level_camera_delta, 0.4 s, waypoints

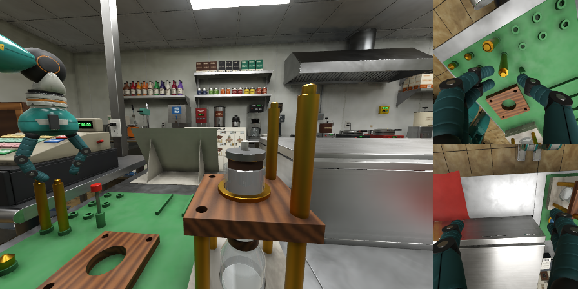R 342 -84 149, 0 100 0, -100 0 8, 126, tips 0 -75 146, 12 74 147, -12 74 147. L -379 109 335, 0 100 0, 57 0 82, 34, tips 0 26 145, 12 -25 147, -12 -25 147. Base. Head 5 7. Camera 276, 0 13 99, 100 0 0

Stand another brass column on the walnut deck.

R500500500501500500500 L500530500500502499478t500490500i500509500m500509500 B500500500 E501500
